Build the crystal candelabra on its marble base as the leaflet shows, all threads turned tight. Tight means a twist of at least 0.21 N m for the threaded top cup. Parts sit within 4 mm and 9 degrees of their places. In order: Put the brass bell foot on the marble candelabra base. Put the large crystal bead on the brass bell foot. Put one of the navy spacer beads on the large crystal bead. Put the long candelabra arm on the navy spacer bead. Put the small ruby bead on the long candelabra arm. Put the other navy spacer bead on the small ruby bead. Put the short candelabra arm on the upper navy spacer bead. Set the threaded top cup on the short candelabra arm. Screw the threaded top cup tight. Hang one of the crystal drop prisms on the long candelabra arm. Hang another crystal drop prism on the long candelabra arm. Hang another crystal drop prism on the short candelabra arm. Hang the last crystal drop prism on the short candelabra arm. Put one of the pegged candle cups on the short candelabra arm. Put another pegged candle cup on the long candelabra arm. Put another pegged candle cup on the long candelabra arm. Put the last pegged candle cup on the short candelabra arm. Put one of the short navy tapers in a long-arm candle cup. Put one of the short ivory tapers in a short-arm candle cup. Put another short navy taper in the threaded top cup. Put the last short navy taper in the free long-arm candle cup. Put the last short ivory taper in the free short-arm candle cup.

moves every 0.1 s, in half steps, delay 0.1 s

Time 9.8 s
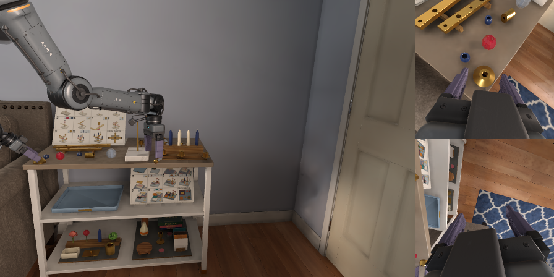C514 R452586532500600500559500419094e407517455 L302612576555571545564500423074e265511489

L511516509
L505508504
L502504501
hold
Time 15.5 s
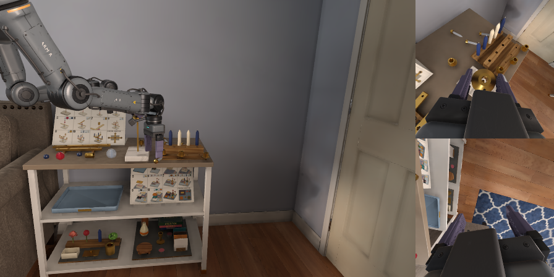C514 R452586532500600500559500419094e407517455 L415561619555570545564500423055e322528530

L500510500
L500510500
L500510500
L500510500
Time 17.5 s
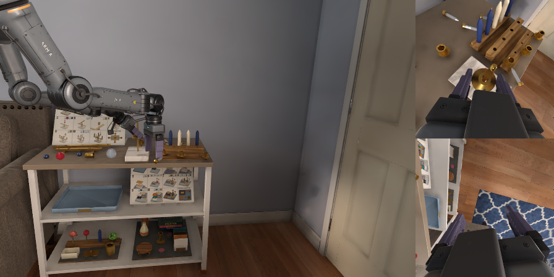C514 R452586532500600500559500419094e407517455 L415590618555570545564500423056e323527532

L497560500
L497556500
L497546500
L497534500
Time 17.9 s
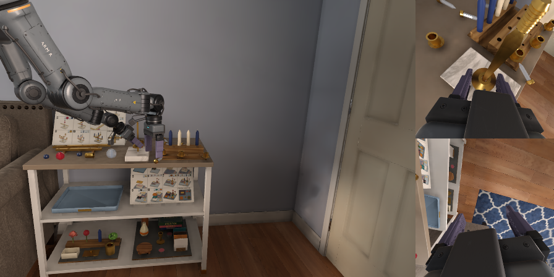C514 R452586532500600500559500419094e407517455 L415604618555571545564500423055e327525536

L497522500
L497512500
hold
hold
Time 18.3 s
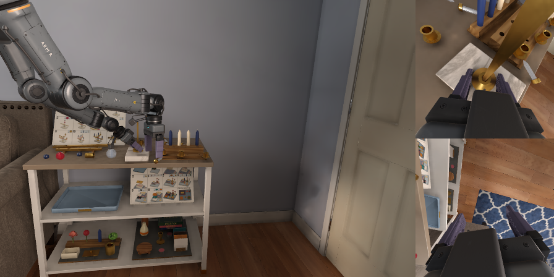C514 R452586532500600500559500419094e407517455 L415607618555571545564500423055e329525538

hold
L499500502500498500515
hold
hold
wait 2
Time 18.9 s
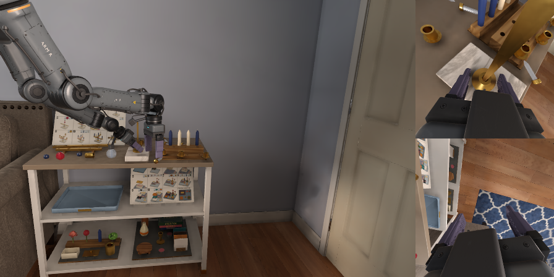C514 R452586532500600500559500419094e407517455 L415607619554571546565500424070e329525538

hold
L498498496
L495494493
R500500500 L484486487
L471474482499498502500
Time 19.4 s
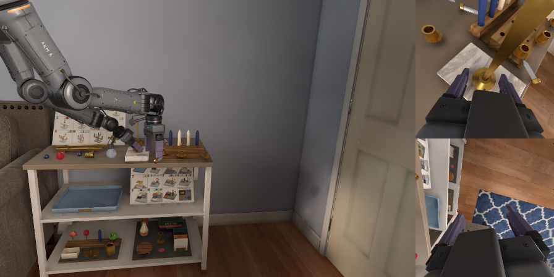C514 R452586532500600500559500419094e407517455 L414606618554571546565500424070e326526535

L452470471497494503500
L432470463496490505500
L414478456493484505500e438512424
L400488455492478506500
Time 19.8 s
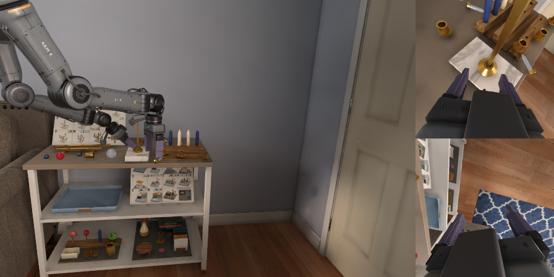C514 R452586532499600500559500419094e407517455 L402599611549573547569500427070e313529522

L399498456494478508500
L409508462495480506500
L429512473496482505500
L457512483497488503500
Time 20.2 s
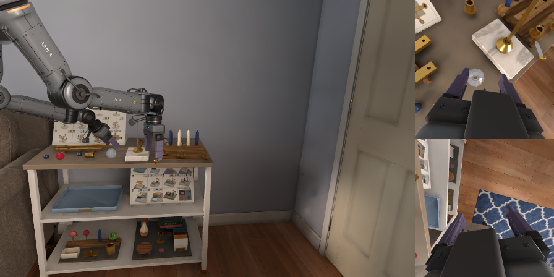C514 R452586532499600500559500419094e407517455 L381600602538578550580500439070e303529508

L479510491497494503500
L490506497
L494502498
hold
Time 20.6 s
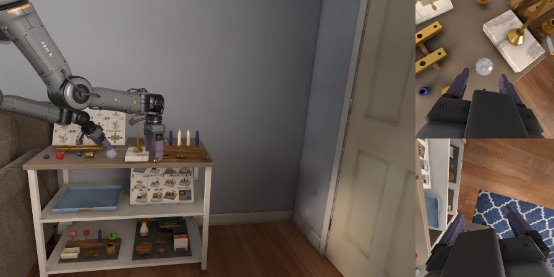C514 R452586532500600500559500419094e407517455 L376601600535579550582500443070e302528507

hold
hold
L503506505
L507516511
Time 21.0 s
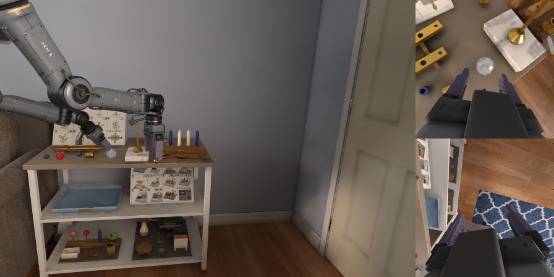C514 R452586532500600500559500419094e407517455 L376601600535579550582500443070e301528507

L512524517
L516532521
L516536521500500497500
L516534521
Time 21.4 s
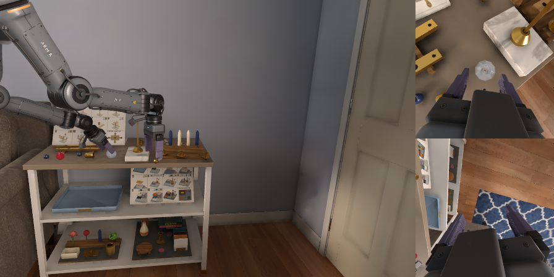C514 R452586532500600500559500419094e407517455 L379608604535579550582500443070e306529513

L513528519500500500500
L509522515
L505514509
L503508505
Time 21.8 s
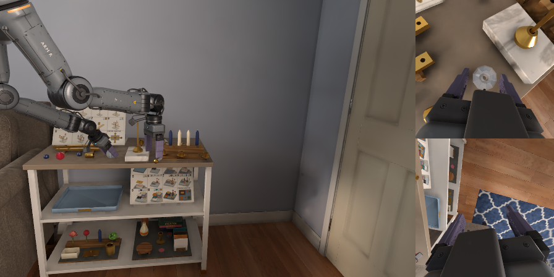C514 R452586532500600500559500419094e407517455 L382613608535579551582500443070e310529518

hold
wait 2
L498500499500500500470
hold
L500500500
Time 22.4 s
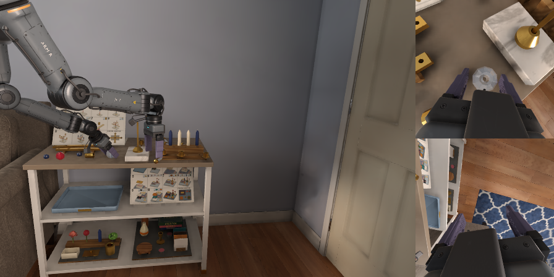C514 R452586532500600500559500419094e407517455 L382614608535579550582500443070e311529518

hold
hold
hold
L500496500
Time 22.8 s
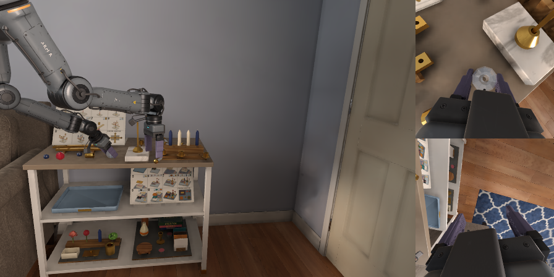C514 R452586532500600500559500419094e407517455 L382614608535579550582500443052e311529518

L502490501
L506476502
L512458504500498500500
L521436506500494500500
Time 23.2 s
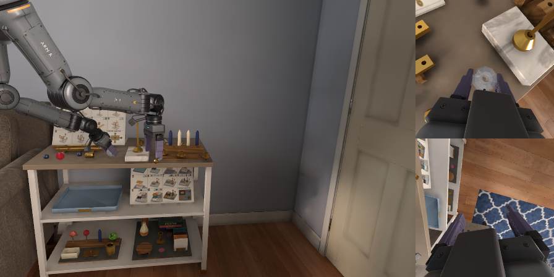C514 R452586532500600500559500419094e407517455 L383610608535579550582500443052e310529517

L532416511500492500500
L540404514500492500500
L543398517500490500500
L546396517500490500500
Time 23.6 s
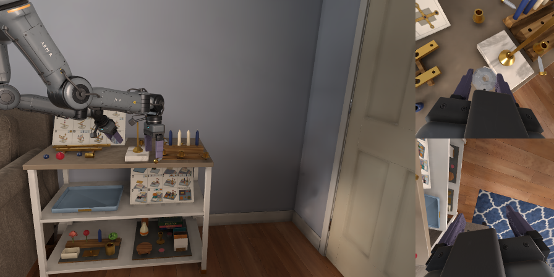C514 R452586532500600500559500419094e407517455 L391589611532579553586500449052e314529516

L547394515500490500500
L550398518500488500500
L556406520500488500500
L559420522502488501500
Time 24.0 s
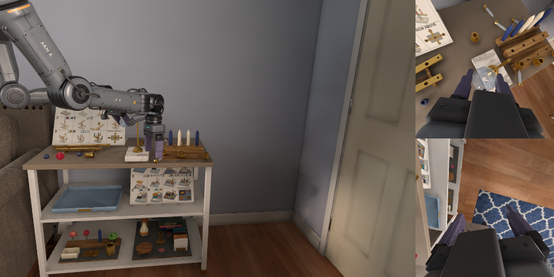C514 R452586532500600500559500419094e407517455 L402567614527579555590499456052e321528526

L559440522502486501500
L552462519500488500500
L537482512500492500500
L519494508
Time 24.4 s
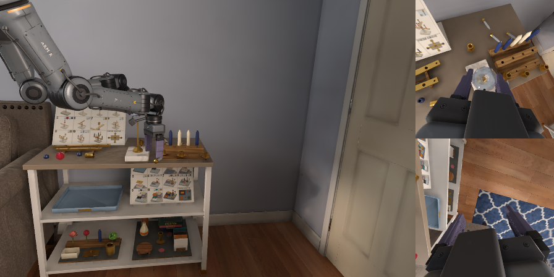C514 R452586532500600500559500419094e407517455 L413557618522579557593500464052e332524538

L509498505500498500500
L506498502
hold
hold
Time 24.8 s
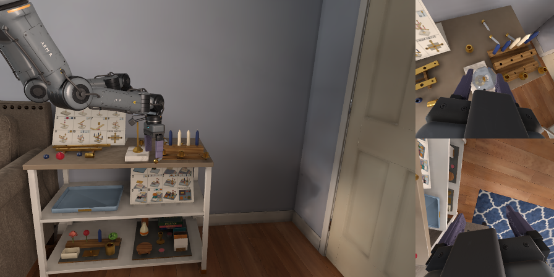C514 R452586532500600500559500419094e407517455 L415557619521579557594500465052e334523539

hold
L500504500501500498500
L500510500
L500516500
L501520498503500500500
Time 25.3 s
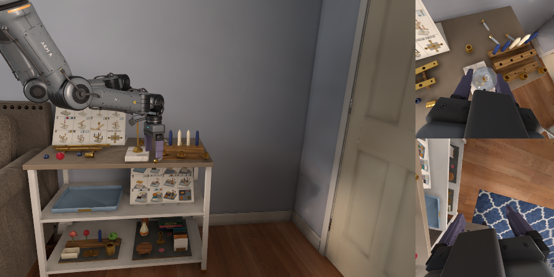C514 R452586532500600500559500419094e407517455 L414559619522579558594500465052e333524537

L503524500
L500526500
L499530502
L500538500
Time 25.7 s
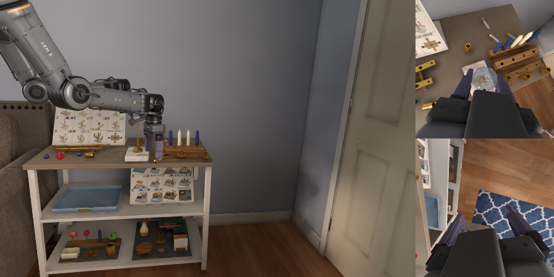C514 R452586532500600500559500419094e407517455 L415564619522578559594500465052e334524535

L501548498
L500556500
L500560500
L500562500
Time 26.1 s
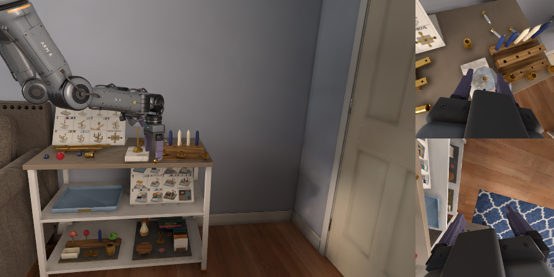C514 R452586532500600500559500419094e407517455 L415576619522578559594500465052e335524532

L500560500
L500560500
L500560500
L500556500
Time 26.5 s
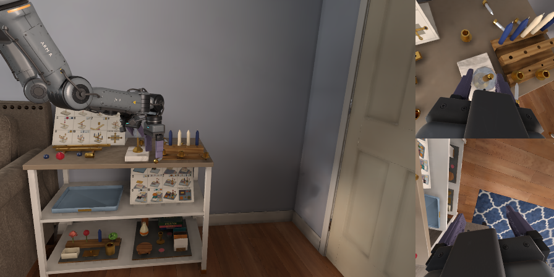C514 R452586532500600500559500419094e407517455 L415590619522578559594500465052e338524532

L500544500
L500534500
L500522500
L500510500
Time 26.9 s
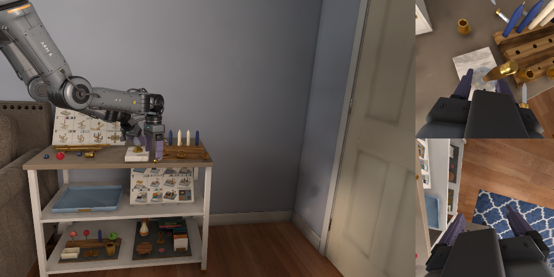C514 R452586532500600500559500419094e407517455 L415599619522578559594500465052e340523534

L500502500
L500502500
hold
hold
L500500500
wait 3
L500500500500500500510
hold
hold
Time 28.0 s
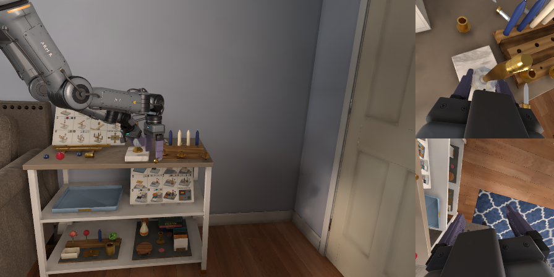C514 R452586532500600500559500419094e407517455 L415600619522578559594500465052e340522534

hold
L498498499
L498494496
L494486488
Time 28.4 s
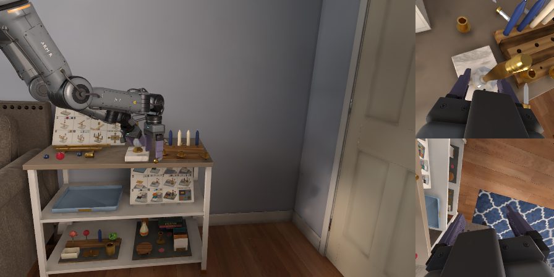C514 R452586532500600500559500419094e407517455 L414600619522578559594500465062e340523533

L489474478500498500500
L476464473497496500500
L456462472496490499500
L431470477494482501500
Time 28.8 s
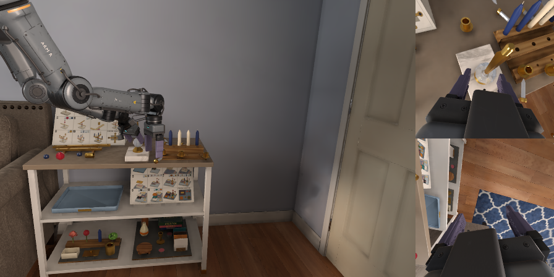C514 R452586532500600500559500419094e407517455 L412594615521578558594500466062e335525529

L407488484493474502500
L392504490492466501500
L381520494492462501500
L379528494492462501500
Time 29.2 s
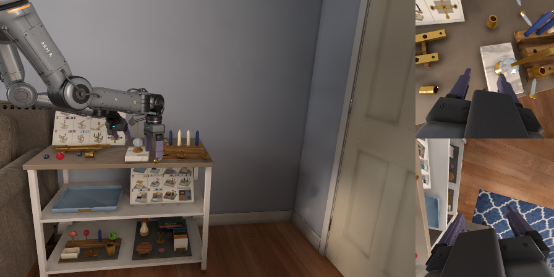C514 R452586532499600500559500419094e407517455 L390592610508582556599498488062e323529520

L377532490494462501500
L378532488496462502500
L378534486496462502500
L385530486496464502500
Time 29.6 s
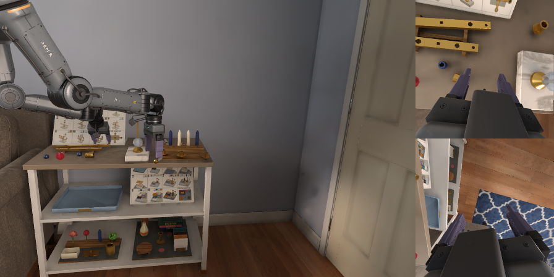C514 R452586532500600500559500419094e407517455 L362598608492585553598499517062e315529514

L399528485499468502500e473500483
L419522488500474503500
L447514493500482503500
L473508496500490500500
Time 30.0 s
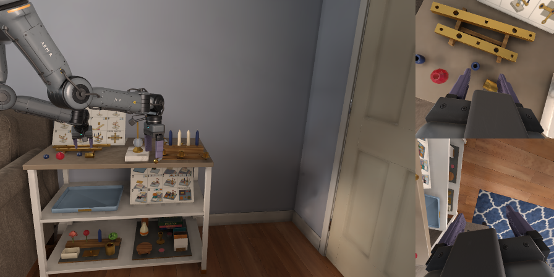C514 R452586532500600500559500419094e407517455 L343604605480585549593500537062e311529511

L487504497500496500500
L493502499
L497500500
hold
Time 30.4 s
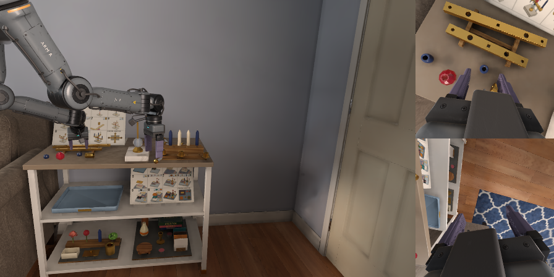C514 R452586532500600500559500419094e407517455 L339605605478585548591500542062e311529510

hold
L498508506500498500486
L494516511
L492526516
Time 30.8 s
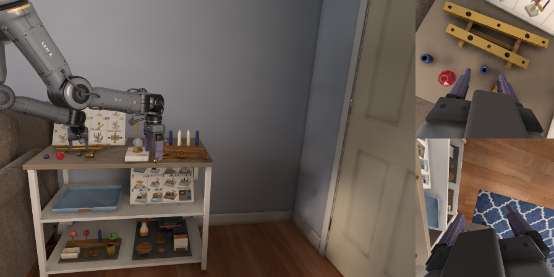C514 R452586532500600500559500419094e407517455 L338607606477585548591500542058e311529511

L491536521
L491534521
L495528516
L497518510
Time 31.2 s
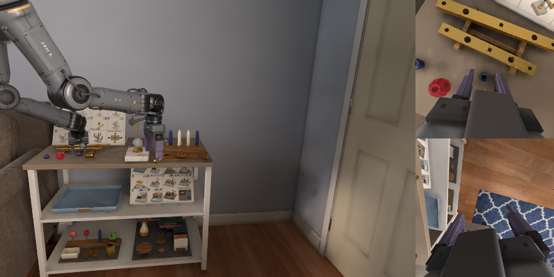C514 R452586532500600500559500419094e407517455 L336613610477585548591500543048e312529514

L496510505
hold
hold
hold
L500500500501500498466
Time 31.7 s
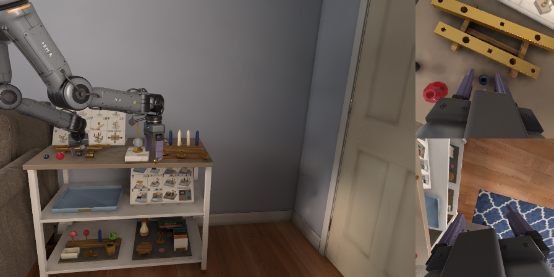C514 R452586532500600500559500419094e407517455 L336615611477585548591500542048e313529516

hold
hold
hold
hold
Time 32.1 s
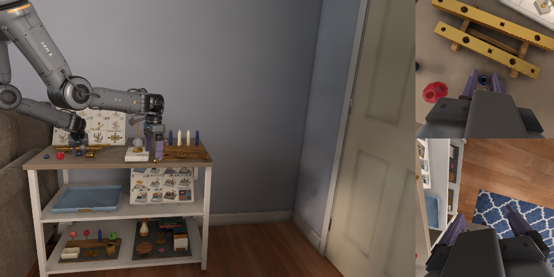C514 R452586532500600500559500419094e407517455 L336615611478585548591499543026e313529515

hold
L500498500
L503492500
L512480504500504500500
L526468509498508499500
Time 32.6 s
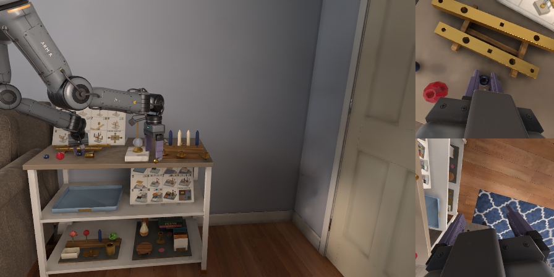C514 R452586532500600500559500419094e407517455 L336614611478585548591499542025e313529515

L547456515498514496500
L570444521498520493500
L588438525498524493500
L597436527498528493500
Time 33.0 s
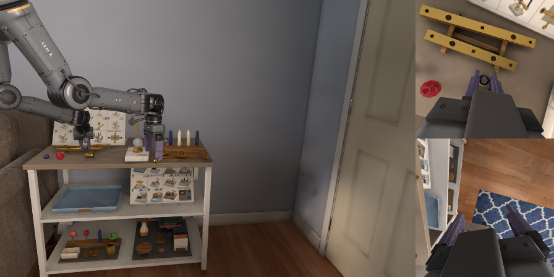C514 R452586532500600500559500419094e407517455 L349603614487586549595497530025e314529517

L599434524498532493500
L600430520499534494500
L598428515498534496500e515496535
L600426514500534497500
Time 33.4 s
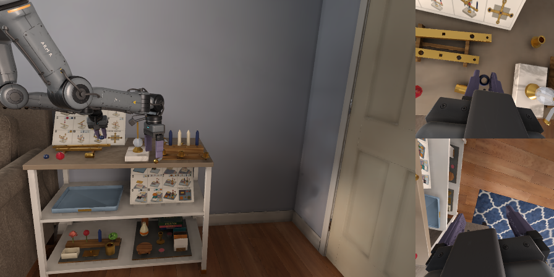C514 R452586532500600500559500419094e407517455 L371588619503587549600493507025e318529524

L598424510501536498500
L594422505503538500500
L592424500503540500500
L593428496503542503500
